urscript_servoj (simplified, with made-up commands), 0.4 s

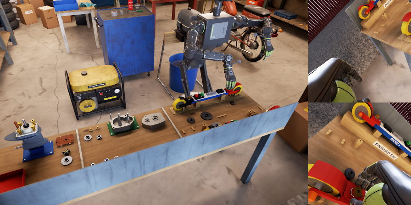R joints 75 37 -93 103 39 -75 83, 531 -131 107, -1 0 -100, 99 -13 -1, 28, tips 15 25 124, 21 68 125, 4 68 125, -13 69 122, -27 71 109. L joints 44 82 -41 132 67 -65 36, 400 286 224, 0 -1 -100, -96 27 0, 23, tips 15 -21 125, 15 -73 126, 6 -43 74, -10 -40 66, -21 -39 59. Torso joints 441. Base. Camera 1605 -1225 1089, -71 30 -64, 37 93 1
right: servoj([1.3174, 0.6377, -1.6188, 1.7950, 0.6866, -1.3047, 1.4496])
right: rq_move(181)
right: set_thumb([0.015, 0.025, 0.124])
right: set_index([0.021, 0.068, 0.125])
right: set_middle([0.004, 0.068, 0.125])
right: set_ring([-0.013, 0.069, 0.122])
right: set_little([-0.027, 0.071, 0.109])
left: servoj([0.7723, 1.4328, -0.7216, 2.3122, 1.1761, -1.1281, 0.6292])
left: rq_move(195)
left: set_thumb([0.015, -0.021, 0.125])
left: set_index([0.015, -0.073, 0.126])
left: set_middle([0.006, -0.043, 0.074])
left: set_ring([-0.010, -0.040, 0.066])
left: set_little([-0.021, -0.039, 0.059])
set_torso([0.441])
set_base([0.000, 0.000, 0.0000])

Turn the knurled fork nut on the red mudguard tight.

right: servoj([1.4249, 0.7672, -1.7454, 1.7194, 1.0883, -0.7412, 0.5566])
right: rq_move(180)
right: set_thumb([0.016, 0.025, 0.124])
left: servoj([0.7703, 1.4330, -0.7230, 2.3099, 1.1740, -1.1251, 0.6280])
set_torso([0.442])
set_base([0.000, 0.000, -0.0002])
